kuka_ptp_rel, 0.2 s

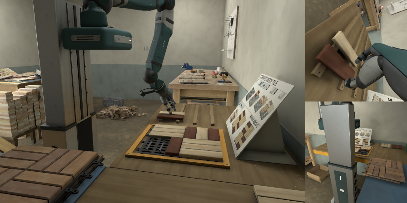R joints -49 78 122 -65 -39, 322 292 59, 44 -7 -90, 18 98 1, 36, tips 15 12 125, 15 82 125, 6 43 74. Torso joints 918. Base. Camera 483 -857 366, -22 95 -22, 97 23 0

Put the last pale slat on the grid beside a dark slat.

PTP_REL {A1 -4.15, A2 0.33, A3 -4.25, A4 3.51, A5 -2.32}
GRIP(35.7)
